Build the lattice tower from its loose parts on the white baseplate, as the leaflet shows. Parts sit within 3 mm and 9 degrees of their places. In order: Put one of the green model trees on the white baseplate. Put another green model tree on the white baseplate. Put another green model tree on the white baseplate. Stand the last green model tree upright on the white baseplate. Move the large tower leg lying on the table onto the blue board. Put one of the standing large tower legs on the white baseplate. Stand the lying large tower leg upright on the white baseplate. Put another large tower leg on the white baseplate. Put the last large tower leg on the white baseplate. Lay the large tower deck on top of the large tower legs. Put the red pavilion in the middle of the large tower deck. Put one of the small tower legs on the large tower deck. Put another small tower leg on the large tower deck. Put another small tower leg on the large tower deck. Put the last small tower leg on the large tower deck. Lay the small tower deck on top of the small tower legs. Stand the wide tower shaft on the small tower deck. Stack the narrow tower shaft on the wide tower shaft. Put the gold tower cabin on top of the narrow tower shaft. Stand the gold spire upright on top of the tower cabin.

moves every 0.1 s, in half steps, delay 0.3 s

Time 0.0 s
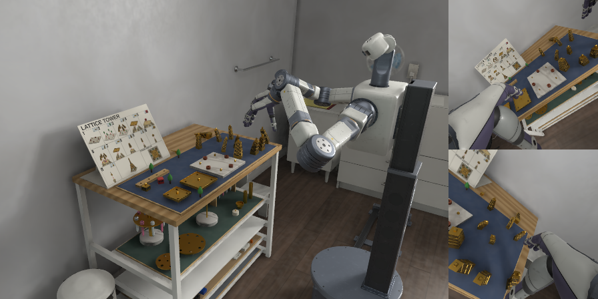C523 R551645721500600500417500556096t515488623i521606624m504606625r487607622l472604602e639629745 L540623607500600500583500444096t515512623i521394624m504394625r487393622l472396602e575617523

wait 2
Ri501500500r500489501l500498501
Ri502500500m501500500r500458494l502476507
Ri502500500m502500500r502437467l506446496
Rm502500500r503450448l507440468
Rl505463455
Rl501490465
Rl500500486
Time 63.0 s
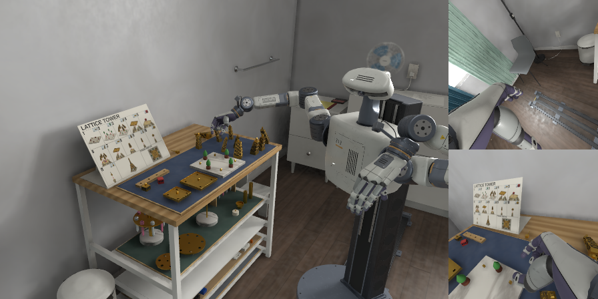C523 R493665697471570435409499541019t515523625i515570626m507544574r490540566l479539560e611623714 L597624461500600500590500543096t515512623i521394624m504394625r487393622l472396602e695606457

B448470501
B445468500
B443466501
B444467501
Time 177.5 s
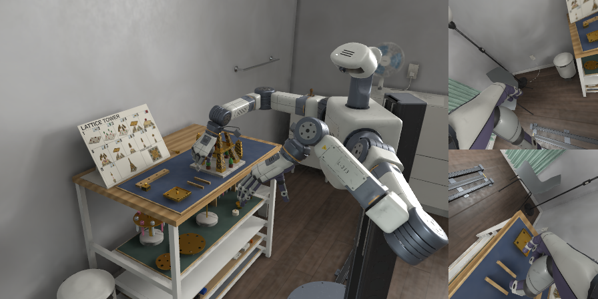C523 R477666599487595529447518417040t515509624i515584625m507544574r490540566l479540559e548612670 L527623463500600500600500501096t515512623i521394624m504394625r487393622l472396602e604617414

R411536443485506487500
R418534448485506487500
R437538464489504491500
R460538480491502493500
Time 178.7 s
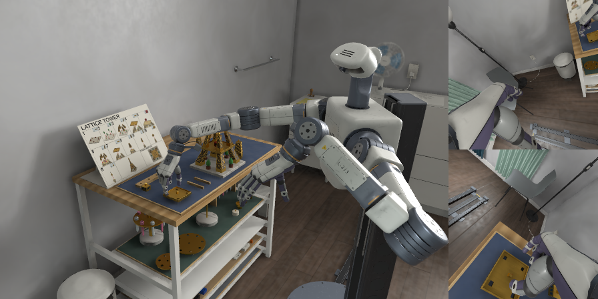C523 R449681579507599511444513418040t515509624i515584625m507544574r490540566l479540559e528624632 L528623463500600500600500501096t515512623i521394624m504394625r487393622l472396602e604618414

R502530504
R504530504t500503500i500497500
R502524502t500510500i500491500m500500499r500500499l500500499
R502514502t500504500i500497500m499500500r499500500l500499500
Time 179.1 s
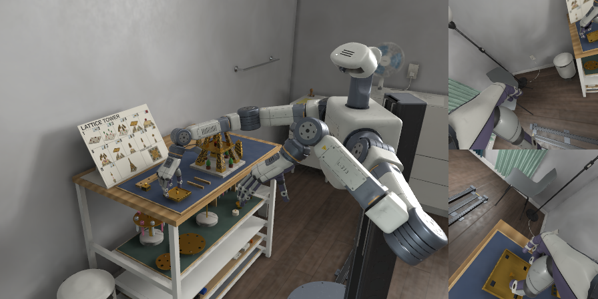C523 R449685579508599511444514419040t515509624i515584625m507544574r490540566l479540559e528624633 L527623463500600500600500501096t515512623i521394624m504394625r487393622l472396602e604618414

R500508500t500510499i500491499m500500499r500500499l500500499
R500502500t500499500i500501500m500500501r500500501l500500501
Rt500503500i500496500
hold
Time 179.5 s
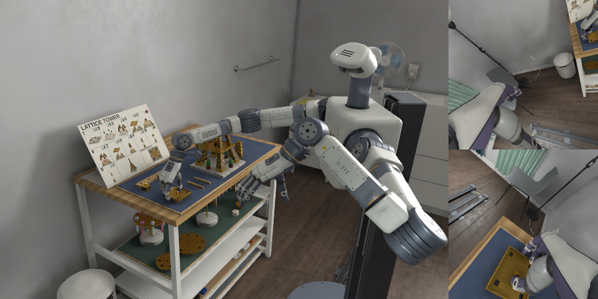C523 R450689580508599511443514419031t515515624i515578625m506544573r490540565l479539559e529627632 L527623463500600500600500501096t515512623i521394624m504394625r487393622l472396602e604618414

Rt500510499i501489499m500500498r500500498l500500498
Rt501517497i502484497m500500497r500500497l501500497
R500500500t501518497i502483497m500500497r500500497
R500486502t501520497i502481496m500500497r500500497l501501497
R500466502m500500497r500500497
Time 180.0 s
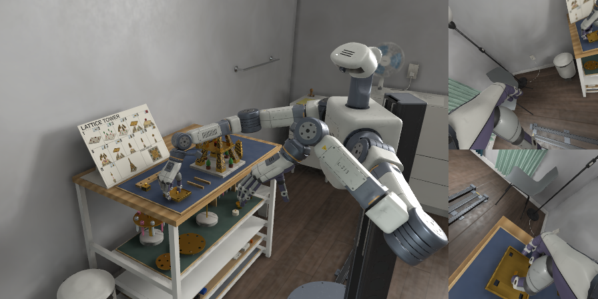C523 R450689580508599511443514419027t515517624i515574625m506544573r490540565l478539558e529627632 L528623463500600500600500501096t515512623i521394624m504394625r487393622l472396602e604618414

R503436508t501519496m500500497r500500497l500500498
R510418517m500500497r500500497l500500498
R521408538
R532412561m500500497r500501497l500501498e523452576
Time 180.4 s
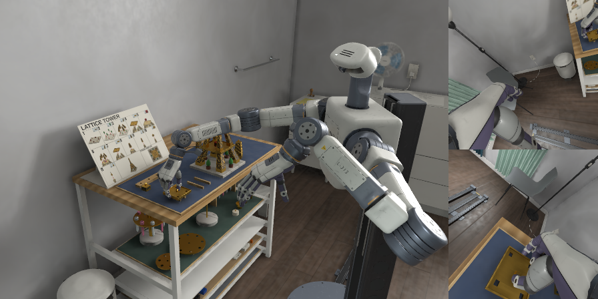C523 R450685580508599511443514419025t515519625i515574625m506544569r490540561l479540555e529626633 L527623463500600500600500501096t515512623i521394624m504394625r487393622l472396602e604618414

R542426582
R550440593m500500497l500501498
R555448600
R555448600m500501498r500501499l500501499
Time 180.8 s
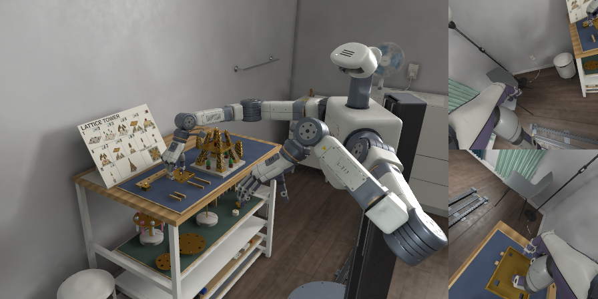C523 R454668588507599511443513419025t515519624i515574625m506544566r490541558l479541553e531618644 L527623463500600500600500501096t515512623i521394624m504394625r487393622l472396602e604618414

R555448600
R553448599
R553450599t502518496r499502499e562480566
R553450599e563476560
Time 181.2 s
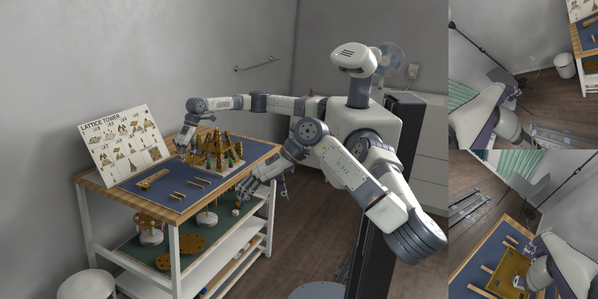C523 R464658607507599511443513419026t515519624i515574625m506544563r490541557l478542551e541614662 L527623463500600500600500501096t515512623i521394624m504394625r487393622l472396602e604618414

R553450599
R553448599
R553450597
R553452597
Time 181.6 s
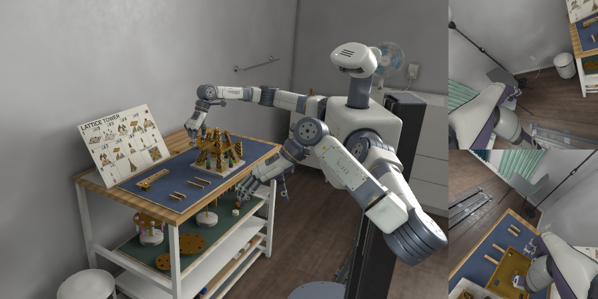C523 R475648627507599511443513419026t516519624i515574625m506545563r490543556l478542551e554610675 L527623463500600500600500501096t515512623i521394624m504394625r487393622l472396602e604618414

R549460595
R546474589
R534506563
R521532536
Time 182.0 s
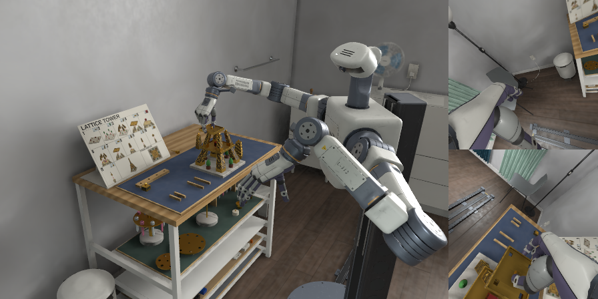C523 R485639646507599511443513419026t516519624i515574625m506545563r490543556l478542551e566608685 L527623463500600500600500501096t515512623i521394624m504394625r487393622l472396602e604618414

R507532513
hold
hold
hold
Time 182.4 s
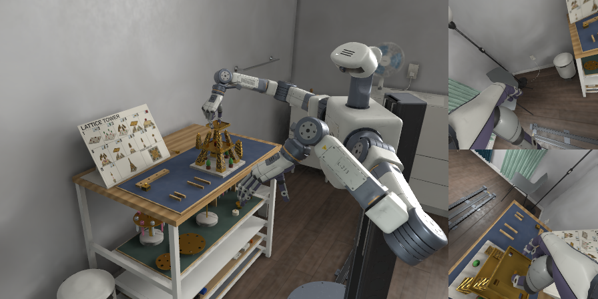C523 R491640657507599511443513419026t516519624i515574625m506545563r490543556l478542551e575608689 L528623463500600500600500501096t515512623i521394624m504394625r487393622l472396602e604618414

R500500500
R500506502500498498500
R498514502
R498520502498498498500
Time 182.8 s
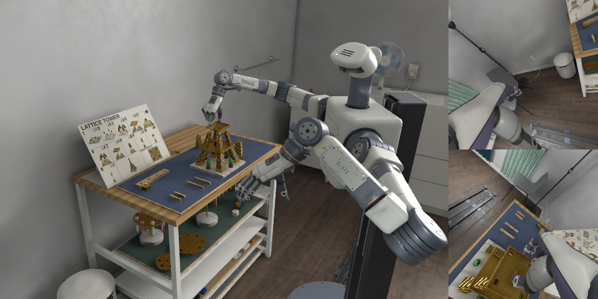C523 R491641657508599511443513419026t516519624i515574625m506545563r490543556l478542551e576609689 L527623463500600500600500501096t515512623i521394624m504394625r487393622l472396602e604618414

R500518500
R500516500
R500512500e502496502
R500514500
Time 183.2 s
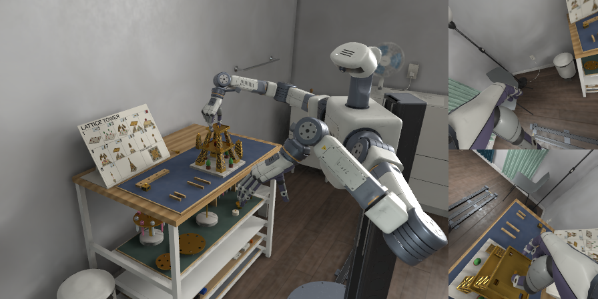C523 R491644658509599511445513418026t516519624i515574625m506545563r490543556l478542551e575609689 L527623463500600500600500501096t515512623i521394624m504394625r487393622l472396602e604618414

R500512500
R502512500
hold
hold
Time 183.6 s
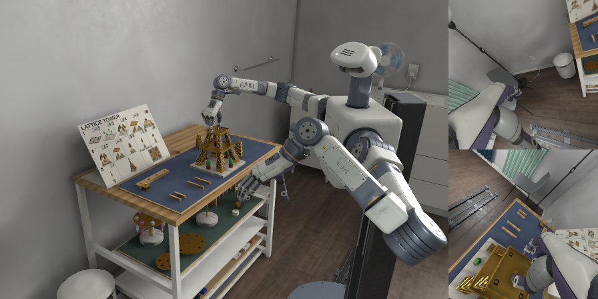C523 R491647658508599510445513418026t516519624i515574625m506545563r490543556l478542551e576609689 L527623463500600500600500501096t515512623i521394624m504394625r487393622l472396602e604618414

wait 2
R500502500t500514497i501485497
R500500500t500505499i500495499
Rt500499500i500501500
Rt500497500i500503500
Rt500495500i500505500
R500496500t500493500i500508500m500499505r500498504l501498503
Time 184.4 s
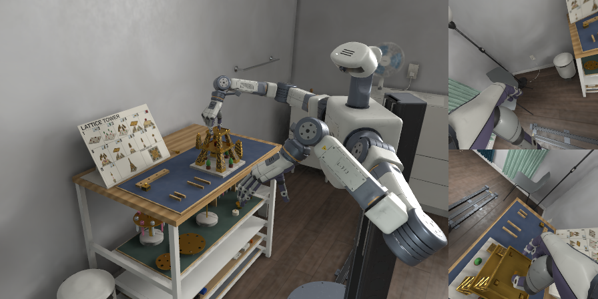C523 R491648658509599510445514418028t515517624i515575625m506545563r490543556l478542551e576609689 L527623463500600500600500501096t515512623i521394624m504394625r487393622l472396602e604618414

R498482498t500495500i500506500m500498507r500499503l500499503
R498464498i500503500m500499509r500498507l501498505
R507448507500498500500m500500506r500500504l500499503
R522446520498494500500t500507500i500495500m500501505r500499506l501499505
R546460545496488502500t500506500
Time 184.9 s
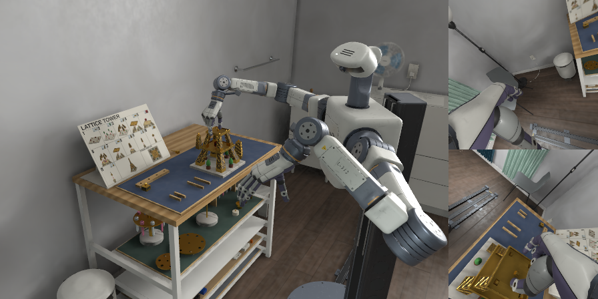C523 R491647658509599510445513418037t515511624i515583625m506543567r490542559l478541553e576609689 L527623463500600500600500501096t515512623i521394624m504394625r487393622l472396602e604618414

R566484566496484504500i500495500
R577498580495482506500t500501500
R579506580494482503500t500507499i501492499m500500498r500500499l500500499
R575520575494482501500t500502500i500496500m500500499r501500500l500499500
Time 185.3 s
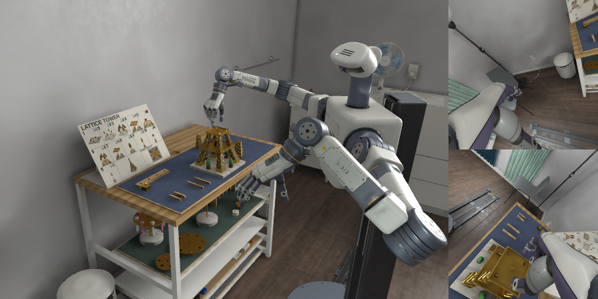C523 R495637661508599510448512416032t515515624i515580625m506544574r490540565l479539559e578607690 L527623463500600500600500501096t515512623i521394624m504394625r487393622l472396602e604618414

R570538571494482501500t500509499i501490499m500500498r500500498l500500499
R559564560494480501500t500498501i500503501m500500501r500500501l500500501
R548582549494482503500i500504500
R531592531494482503500
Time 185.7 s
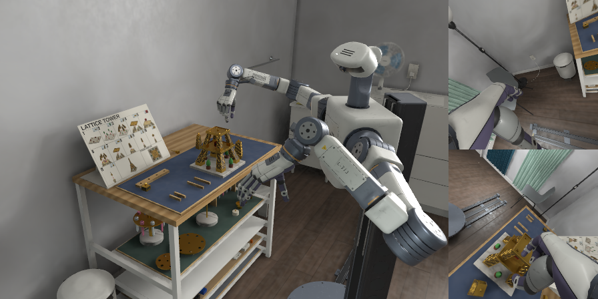C523 R510638676504600507458507410024t515520624i515573625m506544573r490540565l479539559e593608695 L528623463500600500600500501096t515512623i521394624m504394625r487393622l472396602e604618414

R518592520496484502500t500498500
R507578509496486502500
R504560504496490502500
R502534500
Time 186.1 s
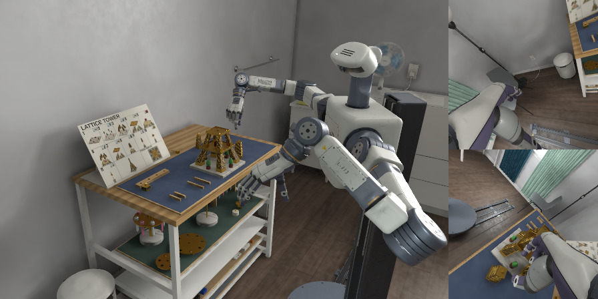C523 R519653686501600503469503405026t515518625i515575625m506544574r490540566l478539560e602608696 L528623463500600500600500501096t515512623i521394624m504394625r487393622l472396602e604618414

R502514500500498500500
hold
hold
hold
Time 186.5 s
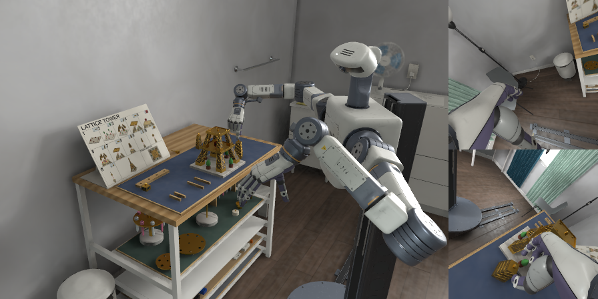C523 R520665687500600500477500403027t515518625i515576625m506544574r490540566l478539560e601610696 L527623463500600500600500501096t515512623i521394624m504394625r487393622l472396602e604618414

R498516500
R498532500500502500500
R498544500
R500540500t500505500i500496500
R500530500
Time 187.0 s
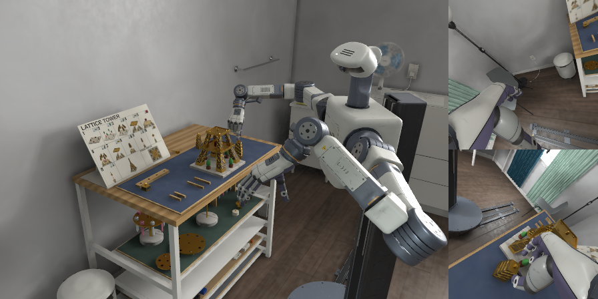C523 R520666687500600500477500403027t515518625i515576625m506544574r490540566l478539560e601610696 L527623463500600500600500501096t515512623i521394624m504394625r487393622l472396602e604618414

R500520500i500496500
R500512500t500504499i500497500r500500499
Rt500501500i500499500r500499500
Rt500505499i500496499m500500499r500500499l501500499
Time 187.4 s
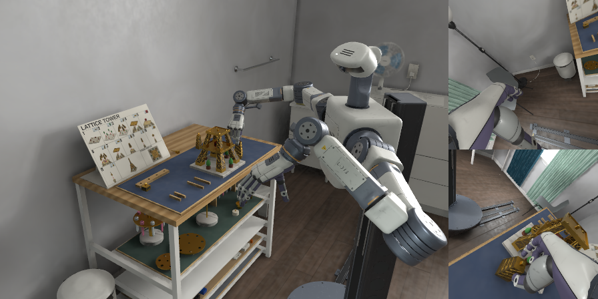C523 R520673687500600500476500403024t515520625i515574625m506544574r490540566l478539560e600611696 L527623463500600500600500501096t515512623i521394624m504394625r487393622l472396602e604618414

Rt500503500i500497500m499500500r500500501l501500500
Rt500504500
Rt500499501i500498501m500500501
Rt500498500i500497500
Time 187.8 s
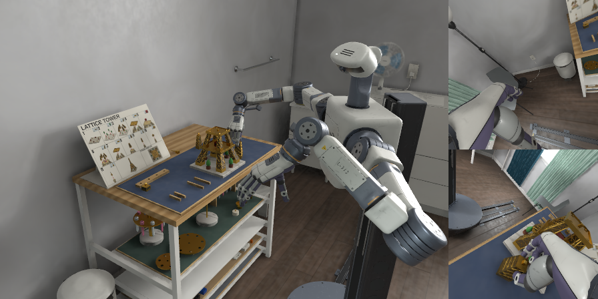C523 R520675687500600500476500403018t515524624i516570625m506544574r490540566l479539559e599611696 L527623463500600500600500501096t515512623i521394624m504394625r487393622l472396602e604618414

Ri500496500
Rt500501500i499500500
Rt500509498i500494498m500500499r500500499l500500499
Rt501516496i502487496m500500497r500500497l500500497
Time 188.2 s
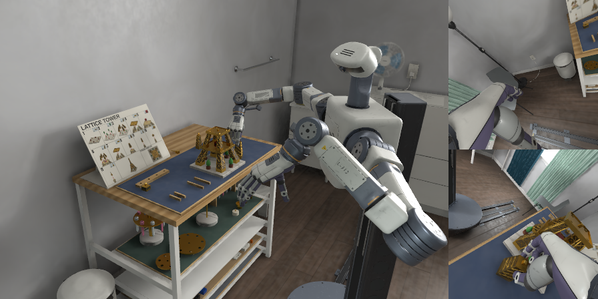C523 R520675687500600500476500403016t515525624i516567625m506544574r490540567l479539560e599611696 L527623463500600500600500501096t515512623i521394624m504394625r487393622l472396602e604618414

R500498500t502520494i503482494
R500486500t502518495m500500497r500500497l501500497
R500468500m500500497r500500497l501501497
R500446498m500500497r500500497
